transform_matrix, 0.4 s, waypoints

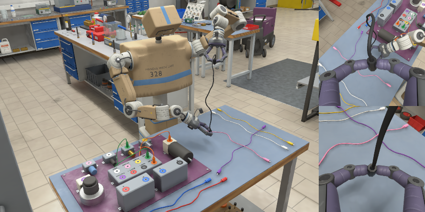R 499 74 68, 43 71 -56, 88 -45 11, 9, tips 0 -13 129, 0 12 130. L 412 135 432, 48 -46 -75, -66 -75 3, 9, tips 0 13 130, 0 -12 131. Base. Camera 1603 -735 906, -82 37 -44, 43 90 -4
right matrix: 0.173 0.885 0.433 0.499 0.544 -0.452 0.707 0.074 0.821 0.113 -0.560 0.068; gripper: 0.009; thumb: 0.000 -0.013 0.129; index: 0.000 0.012 0.130
left matrix: 0.572 -0.665 0.480 0.412 -0.483 -0.746 -0.458 0.135 0.662 0.030 -0.749 0.432; gripper: 0.009; thumb: 0.000 0.013 0.130; index: 0.000 -0.012 0.131
base: 0.000 0.000 0.000

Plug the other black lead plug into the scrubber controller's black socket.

right matrix: 0.057 0.894 0.444 0.550 0.681 -0.360 0.637 0.043 0.730 0.266 -0.630 0.152; gripper: 0.000; thumb: 0.000 0.009 0.112; index: 0.000 -0.022 0.100
left matrix: 0.662 -0.499 0.559 0.485 -0.348 -0.865 -0.360 0.173 0.664 0.043 -0.747 0.395; gripper: 0.000; thumb: 0.000 -0.001 0.122; index: 0.000 0.012 0.112
